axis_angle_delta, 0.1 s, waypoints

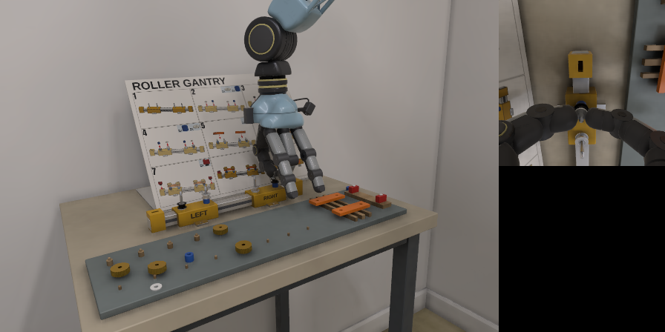R 700 -474 51, 0 0 -100, -59 81 1, 7, tips 0 -17 158, 30 112 167, 0 14 160, -30 112 167. Camera 618 261 272, 18 -95 -26, -98 -17 -5

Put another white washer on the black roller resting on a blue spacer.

position: 0.0 0.0 0.0; rotation: -0.11 -0.12 0.99 0.3; gripper: 0.4; thumb: 0.0 0.1 -0.1; index: 0.0 -0.1 0.1; middle: 0.0 -0.1 0.0; ring: 0.0 0.0 0.0
